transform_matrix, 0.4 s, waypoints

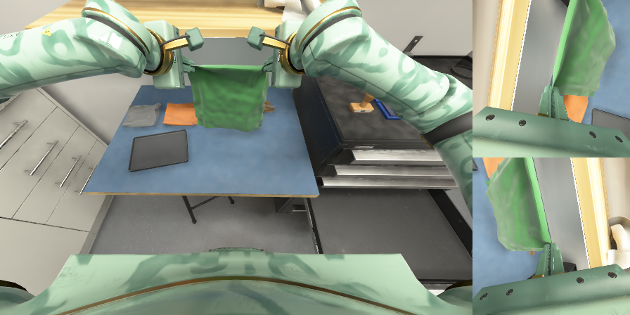R 576 -85 1081, 79 22 -57, 59 0 81, 2. L 575 122 1080, 79 -21 -58, -59 0 -81, 3. Base. Head 0 58. Camera 158 0 1302, 53 0 -85, 0 -100 0
right matrix: -0.173 0.589 0.790 0.576 0.977 -0.001 0.215 -0.085 0.128 0.808 -0.575 1.081; gripper: 0.002
left matrix: -0.169 -0.590 0.790 0.575 -0.978 0.000 -0.210 0.122 0.124 -0.808 -0.576 1.080; gripper: 0.003
base: 0.000 0.000 0.000
head: -0.001 1.013

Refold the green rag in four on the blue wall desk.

right matrix: -0.124 0.836 0.534 0.476 0.977 0.008 0.215 -0.085 0.175 0.548 -0.818 0.963; gripper: 0.000
left matrix: -0.116 -0.834 0.539 0.476 -0.978 0.002 -0.207 0.121 0.172 -0.551 -0.817 0.964; gripper: 0.004
